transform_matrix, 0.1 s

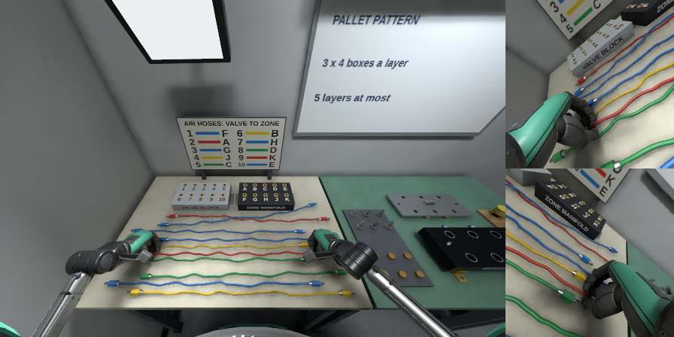R 346 -218 14, -1 3 -100, 100 1 -1, 9, tips 15 34 123, 24 58 124, 6 58 124, -10 41 64, -21 39 58. L 340 344 15, -1 -3 -100, -100 -2 1, 12, tips 15 -33 124, 24 -60 125, 6 -60 125, -10 -40 66, -21 -39 60. Base. Head 0 40. Camera 88 0 617, 76 0 -65, 0 -100 0
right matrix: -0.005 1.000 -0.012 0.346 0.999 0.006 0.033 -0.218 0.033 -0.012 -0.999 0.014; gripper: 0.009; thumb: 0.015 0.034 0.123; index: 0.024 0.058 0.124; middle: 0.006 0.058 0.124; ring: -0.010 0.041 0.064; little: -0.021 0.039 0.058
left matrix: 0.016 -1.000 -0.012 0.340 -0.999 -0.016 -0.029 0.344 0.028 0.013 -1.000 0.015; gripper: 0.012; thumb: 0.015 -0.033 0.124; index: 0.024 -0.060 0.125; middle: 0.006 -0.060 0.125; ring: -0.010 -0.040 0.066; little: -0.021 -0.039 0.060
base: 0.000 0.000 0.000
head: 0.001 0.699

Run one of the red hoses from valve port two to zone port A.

right matrix: -0.004 1.000 -0.014 0.347 1.000 0.005 0.031 -0.219 0.031 -0.014 -0.999 0.009; gripper: 0.001; thumb: 0.016 0.042 0.122; index: 0.023 0.056 0.124; middle: 0.006 0.057 0.124; ring: -0.010 0.041 0.061; little: -0.020 0.039 0.056
left matrix: 0.016 -1.000 -0.013 0.341 -0.999 -0.015 -0.028 0.344 0.028 0.014 -1.000 0.013; index: 0.024 -0.061 0.125; middle: 0.006 -0.061 0.125; ring: -0.010 -0.040 0.067
base: 0.000 0.000 0.001
